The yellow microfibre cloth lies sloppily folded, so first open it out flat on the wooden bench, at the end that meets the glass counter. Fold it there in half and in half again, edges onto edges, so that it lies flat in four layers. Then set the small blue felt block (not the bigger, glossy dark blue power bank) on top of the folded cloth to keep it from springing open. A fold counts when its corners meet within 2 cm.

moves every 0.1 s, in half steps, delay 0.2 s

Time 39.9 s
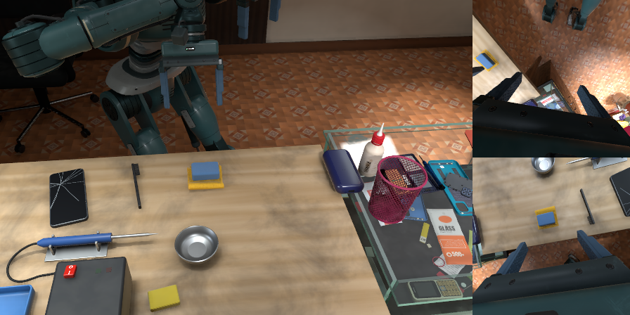C543 R478627426506591460401500486098e407594421 L514606475500600500561500579110e538577540

hold
hold
hold
hold
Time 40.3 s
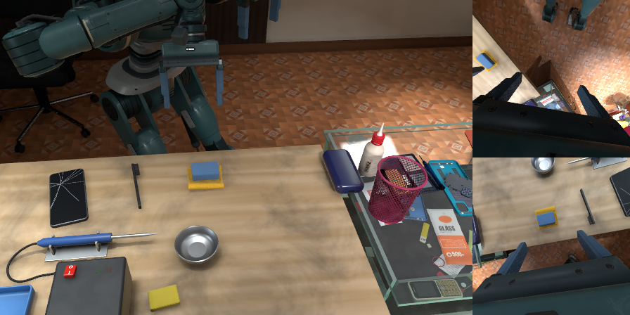C543 R478627426506591459401500486098e407594422 L514606475500600500561500579110e538577540

hold
hold
hold
hold
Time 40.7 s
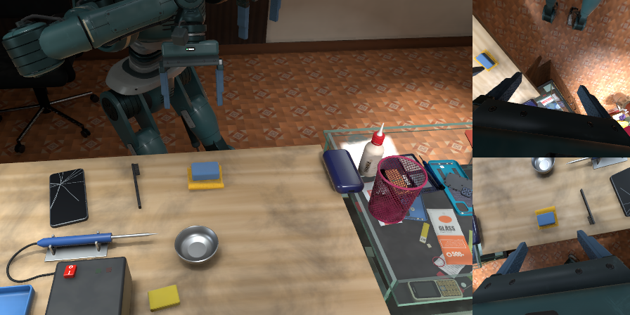C543 R478627426506591459401500486098e407594421 L514606475500600500561500579110e538577540

done
